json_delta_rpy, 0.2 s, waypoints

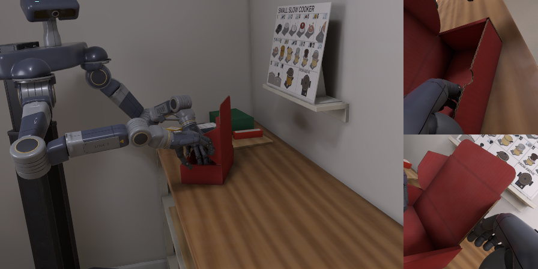R 589 -144 971, 35 32 -88, 66 58 47, 62, tips 15 9 124, 21 85 125, 4 85 125, -13 86 122, -27 88 109. L 515 68 880, -2 5 -100, -70 71 5, 94, tips 15 7 124, 21 -101 126, 4 -103 125, -13 -102 122, -28 -101 104. Base. Camera 933 -1383 1421, -25 93 -28, 97 24 -6

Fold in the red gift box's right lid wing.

{"right": {"position": {"x": -8.2, "y": 43.5, "z": 5.2}, "rotation": {"roll": -2.4, "pitch": 2.1, "yaw": -14.6}, "grip": 0.65, "thumb": {"thumb_x": 0.1, "thumb_y": -0.3, "thumb_z": 0.0}, "index": {"index_x": 0.8, "index_y": 1.9, "index_z": 0.0}, "middle": {"middle_x": 0.0, "middle_y": 0.1, "middle_z": 0.0}, "ring": {"ring_x": 0.0, "ring_y": -0.3, "ring_z": 0.0}}, "left": {"position": {"x": -4.6, "y": 4.0, "z": -16.6}, "rotation": {"roll": 2.6, "pitch": 3.8, "yaw": 0.2}, "grip": 0.83, "thumb": {"thumb_x": 0.1, "thumb_y": 0.0, "thumb_z": 0.0}, "index": {"index_x": 0.1, "index_y": 0.1, "index_z": 0.0}, "middle": {"middle_x": 0.0, "middle_y": 11.5, "middle_z": 3.1}, "ring": {"ring_x": -0.1, "ring_y": -0.2, "ring_z": 0.0}, "little": {"little_x": -0.1, "little_y": -0.4, "little_z": -0.2}}}
